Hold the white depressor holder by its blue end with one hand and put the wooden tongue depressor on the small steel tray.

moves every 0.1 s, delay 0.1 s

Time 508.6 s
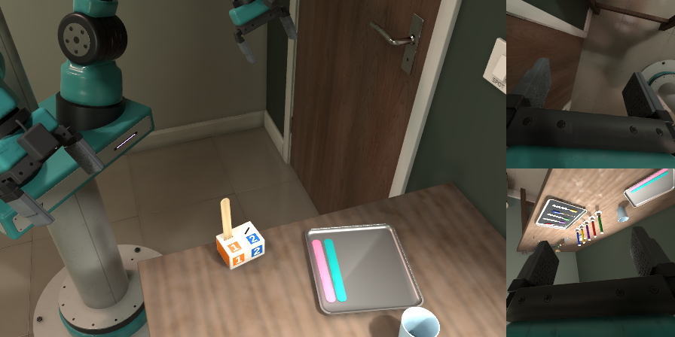C542 R437613359554582480541495591094 L510623479544586474413533462094

hold
R500500500507511497500 L501506492498503497500
R500500500518528494500 L503515478496508492500
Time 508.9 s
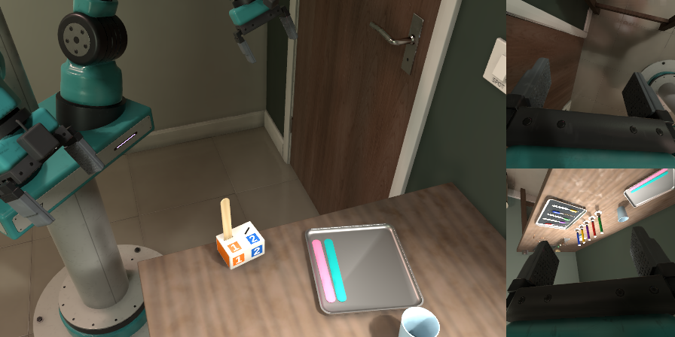C542 R437613359554582480543493590094 L510624478545586474414534463094

R500500500525538491500 L503521469494512490500
R500500500527541490500 L502521467492513490500
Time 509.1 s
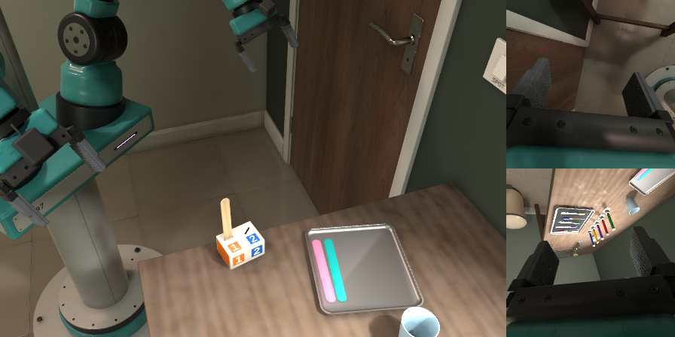C542 R438613359554582480563477574094 L511628473548581468413538468094

R500500500528542490500 L501520467490514492500
R500500500528542490500 L501520467489515495500
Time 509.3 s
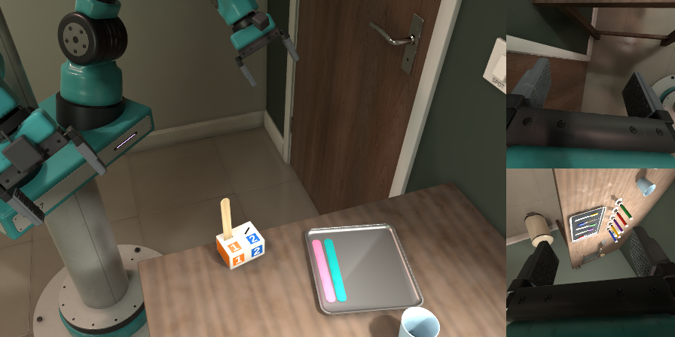C542 R437613359554582480579458545094 L511632465550575457413543474094

R500500500527541490500 L500519470489514498500
R500500500528542490500 L500519470489515499500
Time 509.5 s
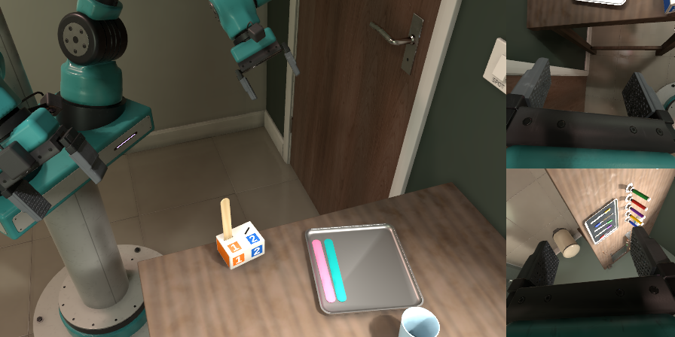C542 R437613359554582480584446509094 L512637458547570446412543480094

R500500500527541491500 L500518471490515501500
R500500500527541491500 L499519472490515503500
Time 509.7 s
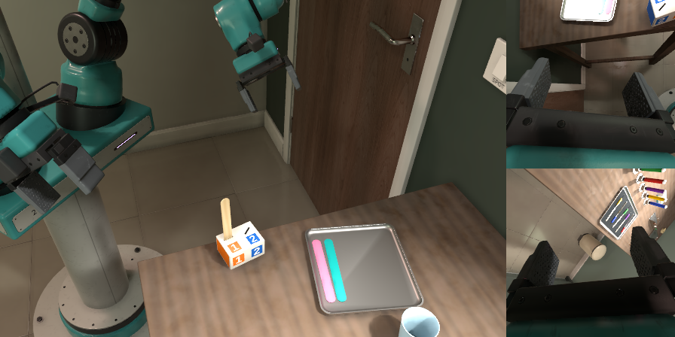C542 R437613359554582480576442471094 L512641452540565435410542487094

R505506504523531492500 L498518473491516503500
R514515511515513494500 L498517475492516504500
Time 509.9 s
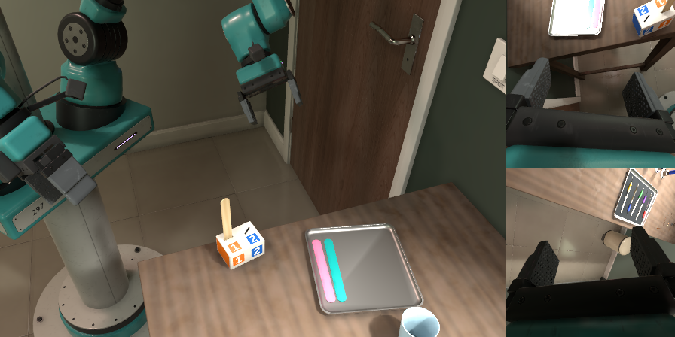C542 R438613359554582481559446440094 L511645446530561427408539494094

R520521515510502496500 L498516476492516505500
R521522517509499497500 L499516476493516505500
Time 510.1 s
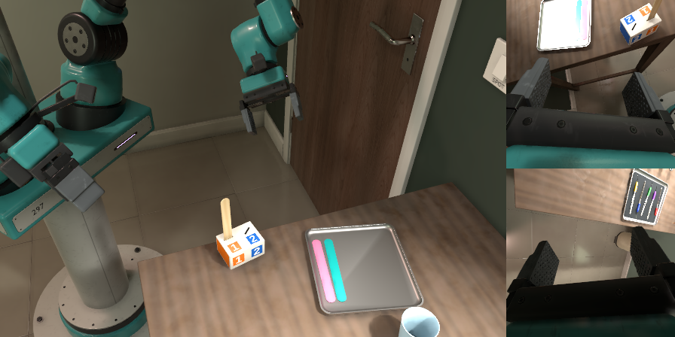C542 R441617362556581485554450432094 L511648440519557420407536503094

R520521517509499497500 L499516477494516505500
R520522517510499497500 L498516477495517506500
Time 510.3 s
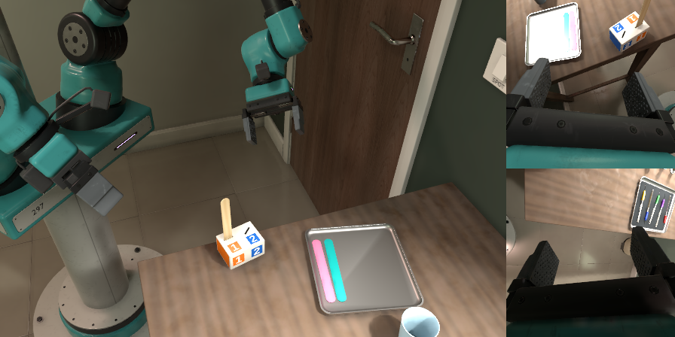C542 R446622365558581491553454429094 L510652435507553416407533513094

R520522517511499497500 L498516478496517506500
R520522517511500497500 L498516478498517506500
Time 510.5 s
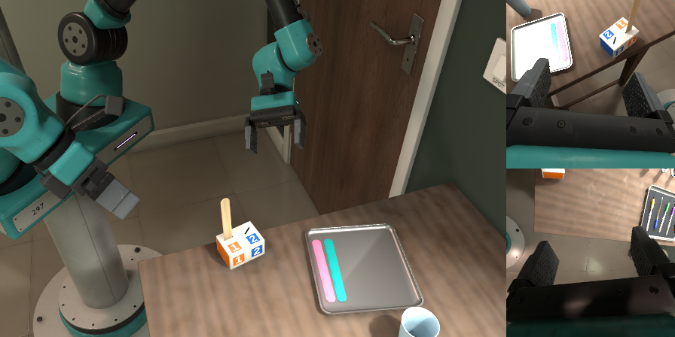C542 R450626369560580497552459426094 L510655430493550414407529524094

R520521517511500498500 L498516479499517506500
R519521516511500499500 L497515480500517505500
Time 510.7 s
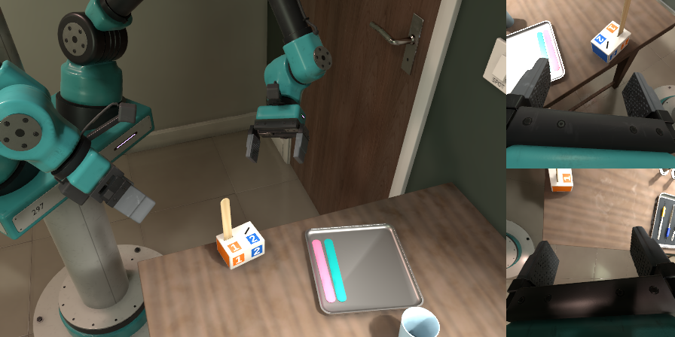C542 R455631373561579504551464422094 L509659425480548415410525536094

R518520516512499499500 L498515481502517505500
R518520516512499499500 L498515481503517505500
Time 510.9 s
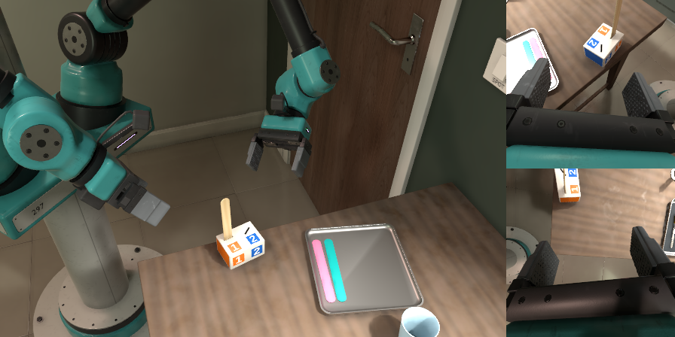C542 R459636376562578510551470419094 L509662421467548419415522547094

R518519515512500499500 L498516482504517504500
R518518515512500499500 L499516483505517503500
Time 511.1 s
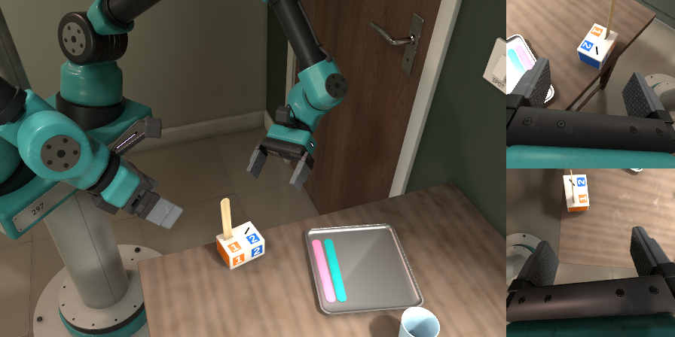C542 R463640380562576518551477417094 L508666417455548425421517559094

R516518514511500499500 L498515482507517502500
R516518514511500499500 L499516483508516502500
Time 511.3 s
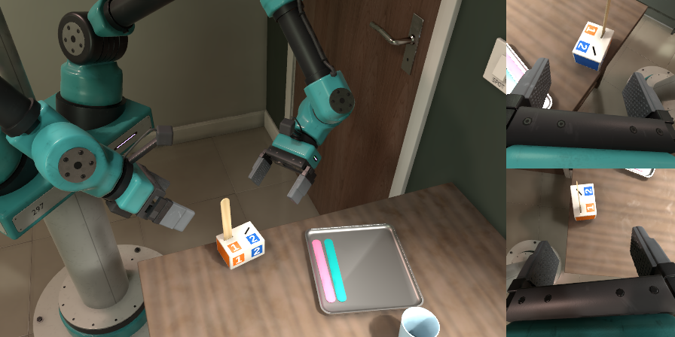C542 R467644383563574524551484416094 L508669414444550434429513569094

R516517514512500500500 L499516483509515501500
R516517514512500500500 L500516484510515501500
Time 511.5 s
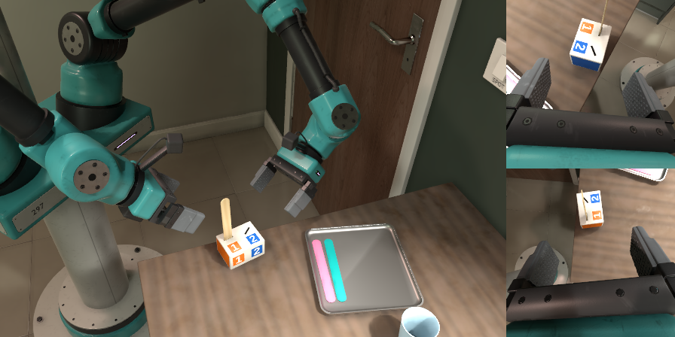C542 R471648386563571530551491414094 L508673410436553444438507578094

R511512510508500500500 L499511488508511500500
R505505504504500500500
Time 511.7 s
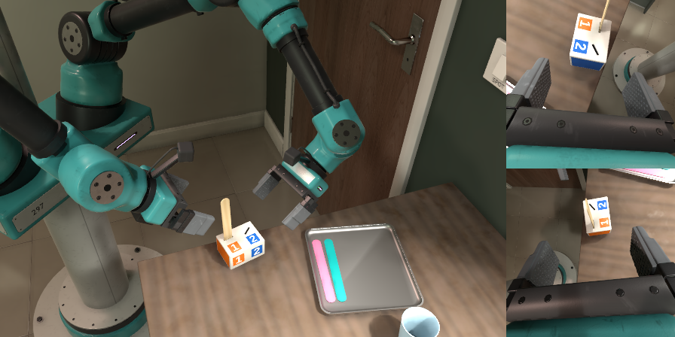C542 R474651389563569536551499414094 L508676407430557456447501585094

R501501501
hold
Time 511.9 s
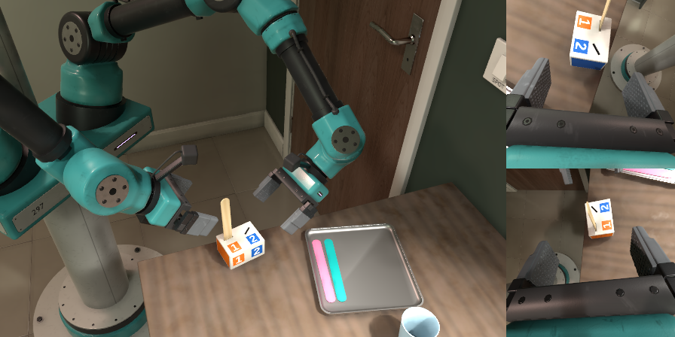C542 R475652389563568538551500414094 L508676406430558458448500586094

R500500500500500500460
R506506503500500500460 L492508494
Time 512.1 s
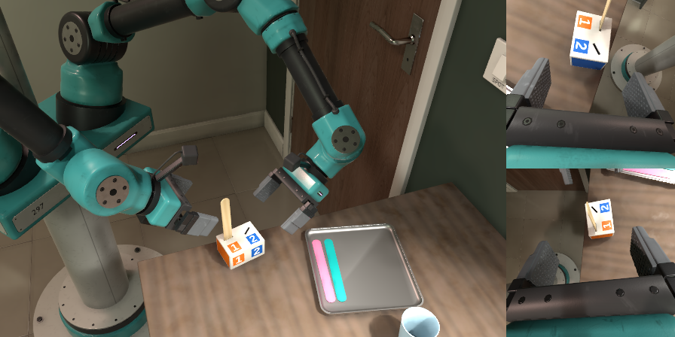C542 R475652389563568538551500414094 L508676406430558458448500586094

R516515508499500500460 L479521486500501500494
R519519510499500500460 L473526484
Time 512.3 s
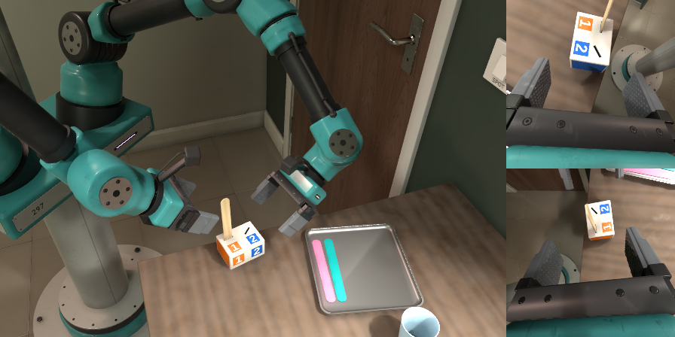C542 R477654390563568538551500414077 L505679404430558458448500586094

R515516509500500500460 L477521486500501500485
R510511506500500500463 L484514490
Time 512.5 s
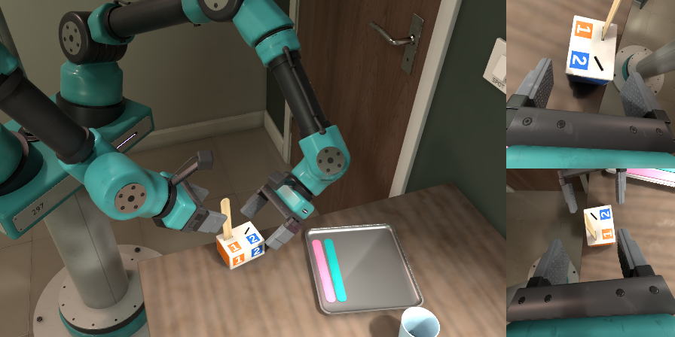C542 R481658393563568537551500414059 L499684401429558459449500586084

R508508504 L489510494
R505505502 L494505497
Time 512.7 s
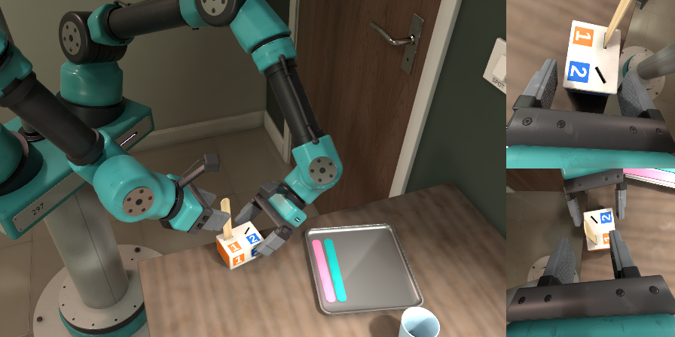C542 R483660394563568537551500414041 L496687399429558459449500586078

hold
hold
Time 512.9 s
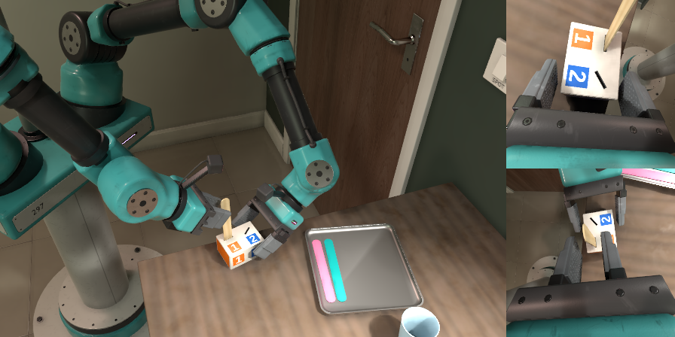C542 R484661394563568537551500414026 L495688398429558459449500586078

L500500500500500500472
hold
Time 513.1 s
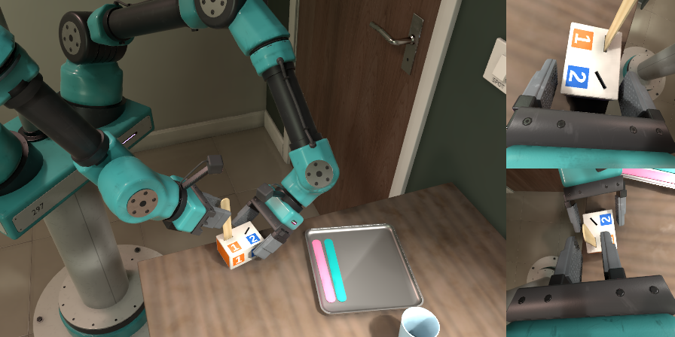C542 R484661394563568537551500414026 L495688398429558459449500586078

hold
hold
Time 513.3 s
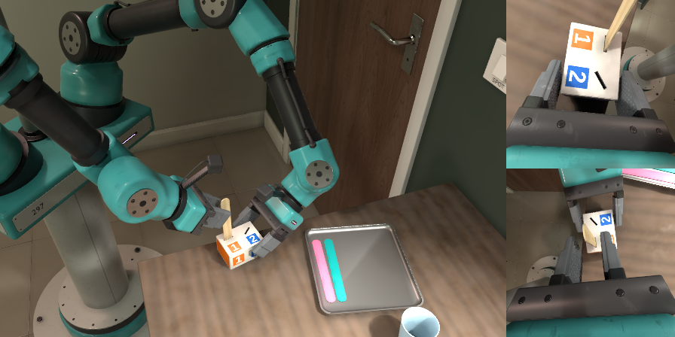C542 R484661394563568537551500414026 L495688398429558459449500586064

hold
hold
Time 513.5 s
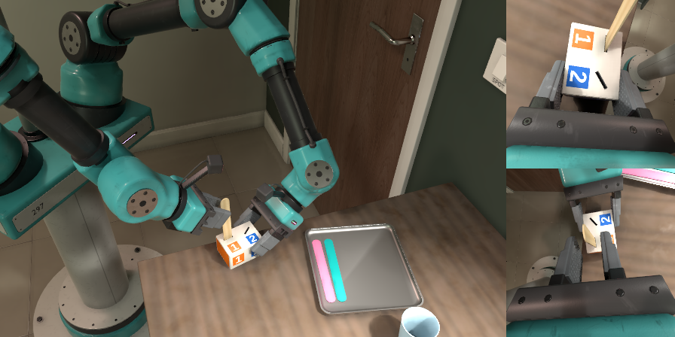C542 R484661394563568537551500414026 L495688398429558459449500586060

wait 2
R503500503500501500495
R506500505500501500474
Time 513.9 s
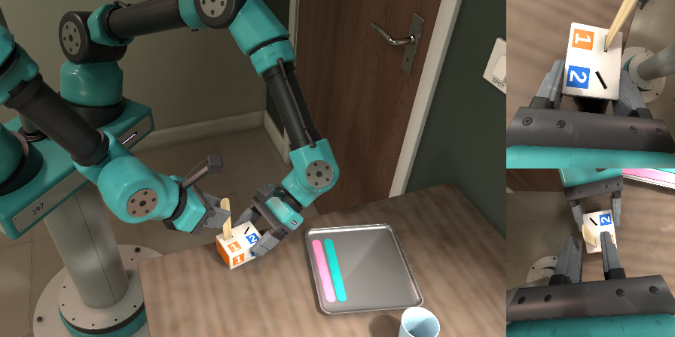C542 R484661394563568537551500414026 L495688398429558459449500586060

R505500503500500500500
hold
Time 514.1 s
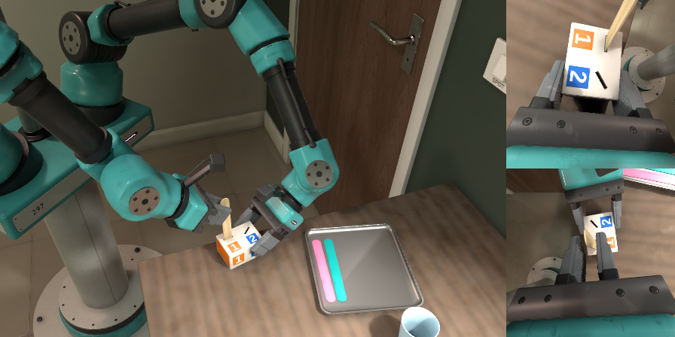C542 R485661395563568537550500414013 L495688398429558459449500586060

hold
R500499500
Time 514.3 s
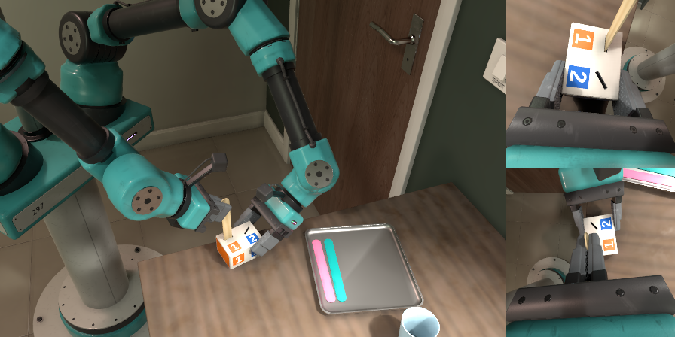C542 R485661395563568537551500414001 L495688398429558459449500586060

R500493500
R499485500
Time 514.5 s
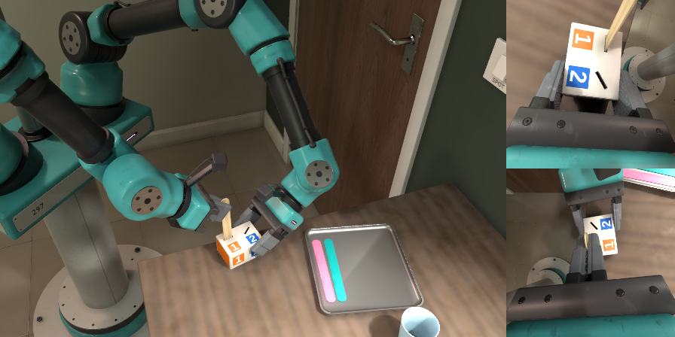C542 R485661395563568537551500414001 L495688398429558459449500586060

R499476500
R500472499501501500500
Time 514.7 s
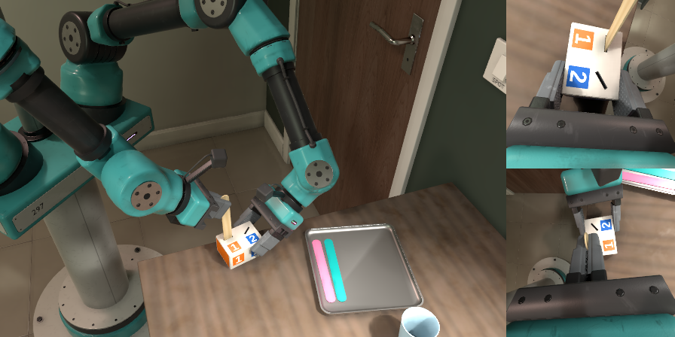C542 R485658395563568537551500414001 L495688398429558459449500586060

R503478494502507502500
R505489489504514503500
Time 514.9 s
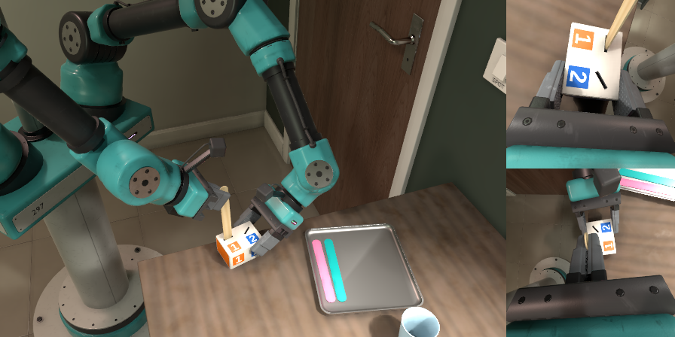C542 R485651395563568537550500413001 L495688398429558459449500586060

R506494487505517504500
R506495485505517504500
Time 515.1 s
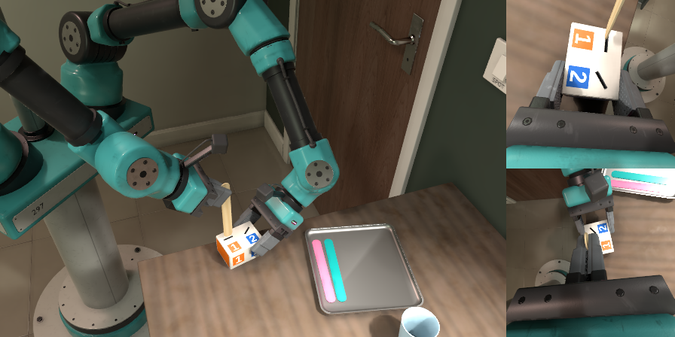C542 R486649393565569532541504409001 L495688398429558459449500586060

R506495484505517505500
R506496485505517505500
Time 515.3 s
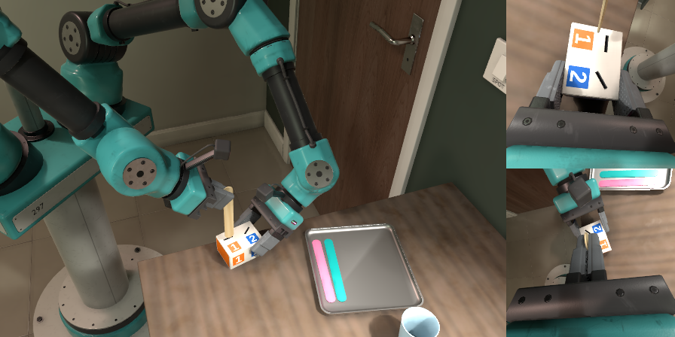C542 R487648390567569526529509405001 L495688398429558459449500586060

R508497485505517506500
R509498485506517506500
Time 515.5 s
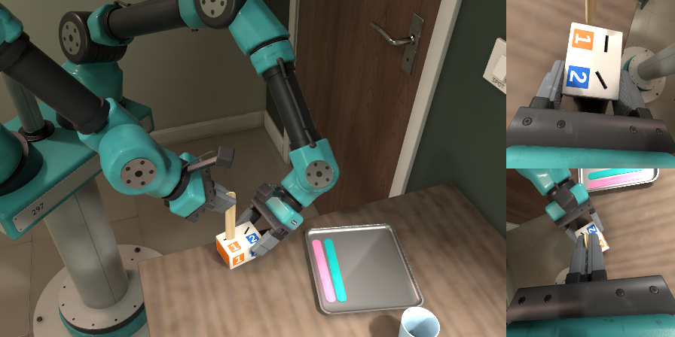C542 R489647386567571521516514402001 L495688398429558459449500586060

R511498484506517506500
R513498485507516507500
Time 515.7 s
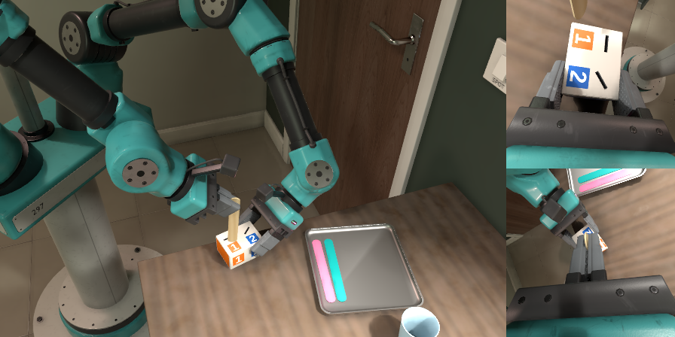C542 R491646383566573516502519402001 L495688398429558459449500586060

R515498485507515507500
R517498484508515507500
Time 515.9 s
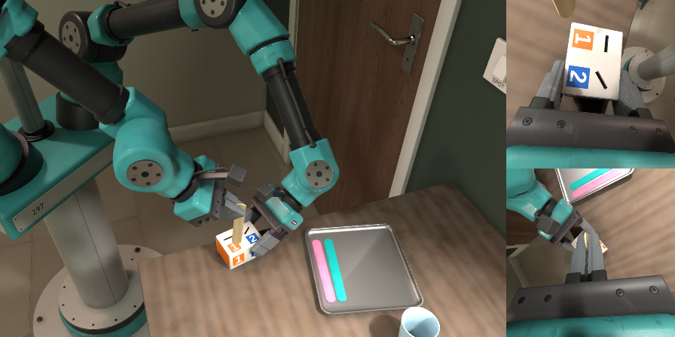C542 R493646380564576512489524403001 L495688398429558459449500586060

R522498486510514507500
R526499486511513507500
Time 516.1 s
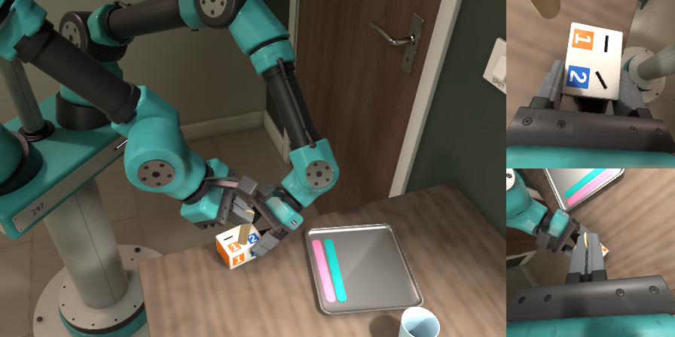C542 R497646376561578509477528407001 L495688398429558459449500586060

R531499487513513507500
R534501487513512507500
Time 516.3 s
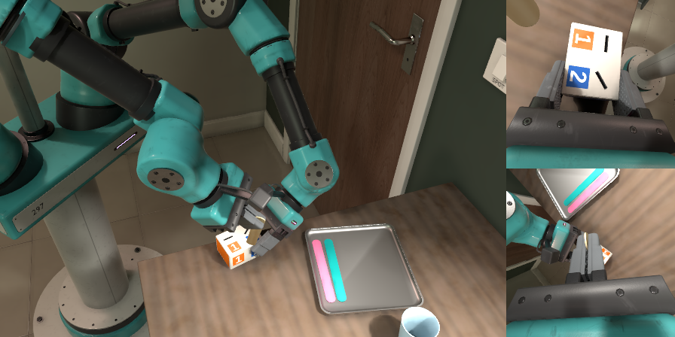C542 R502645373558581509467534412001 L495688398429558459449500586060

R536502487513511507500
R538504487513510506500
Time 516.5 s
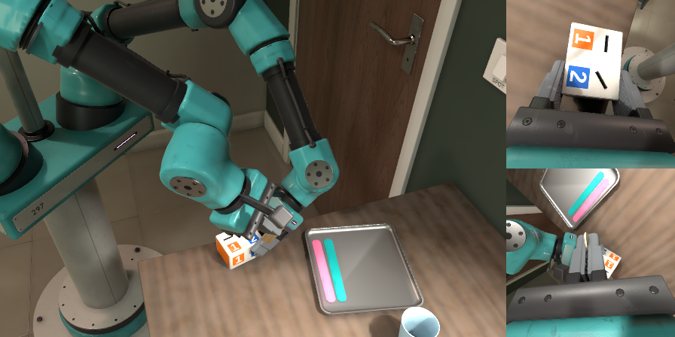C542 R509645371555583512457541420001 L495688398429558459449500586060

R540507487514510505500
R540509489515510505500
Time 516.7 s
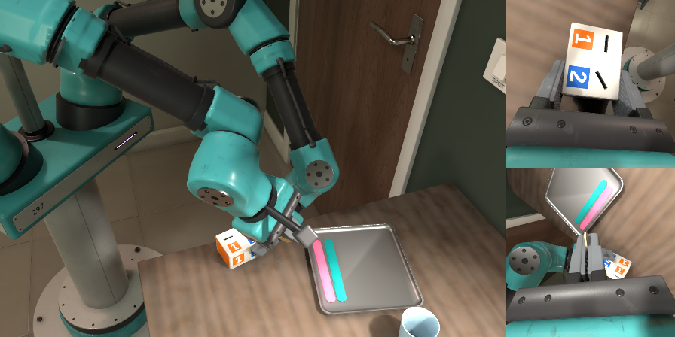C542 R518646368552584516448546428001 L495688398429558459450500586060

R539513491516510505500
R537515492515509504500
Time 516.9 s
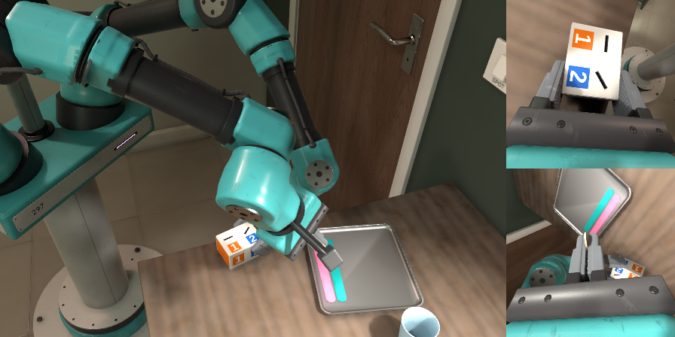C542 R527648365550584522441552438001 L495688398429558459450500586060

R534519495515509504500
R532522499515509504500
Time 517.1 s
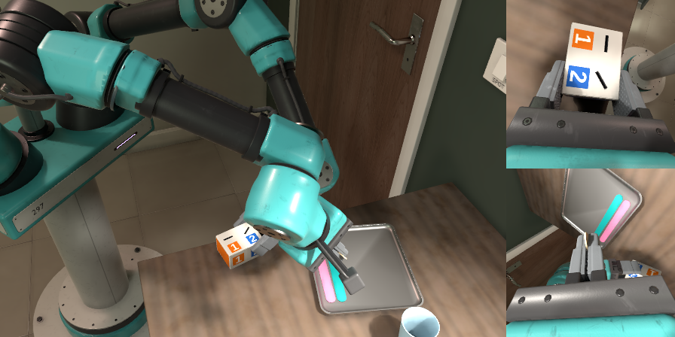C542 R535651363549583528435556448001 L495688398429558459449500586060

R529524502515510503500
R526525505515510503500
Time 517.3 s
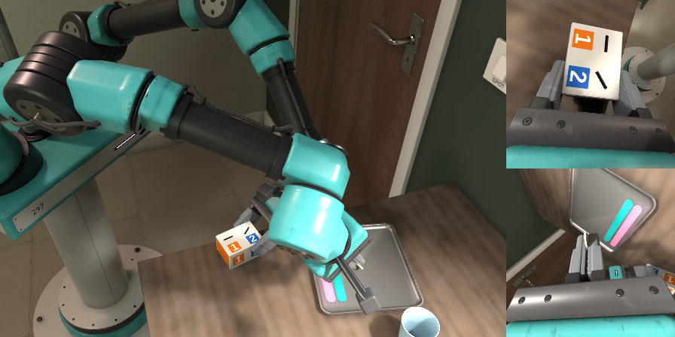C542 R542656363548581535430559460001 L495688398429558459450500586060

R523526509516510504500
R520527514516509504500
